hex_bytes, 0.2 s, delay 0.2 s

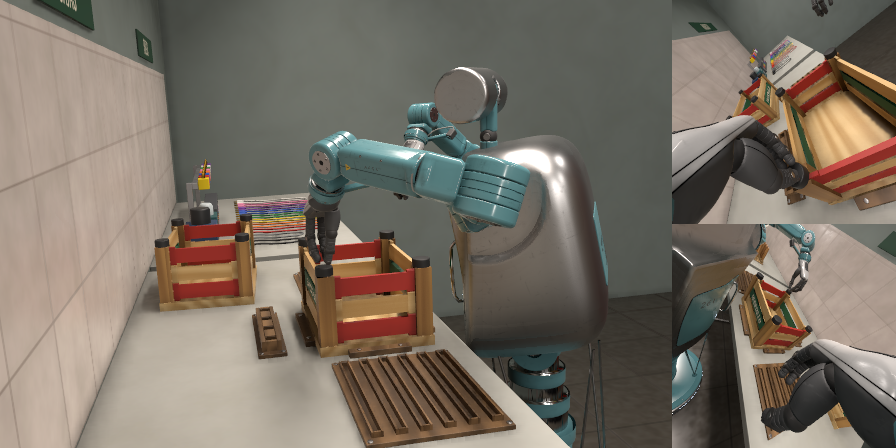R 182 266 1741, 0 100 0, -62 0 -78, 48, tips 15 15 124, 21 78 125, 4 78 125. L -36 295 1210, 0 100 0, 42 0 -91, 7, tips 15 -36 124, 21 -56 125, 4 -58 125. Base. Camera 1338, -1 19 98, 100 5 0

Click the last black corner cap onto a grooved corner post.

8008008008008008007F280080080080080080080080080080080081B800800800EE7800800800800800800800800800800800800
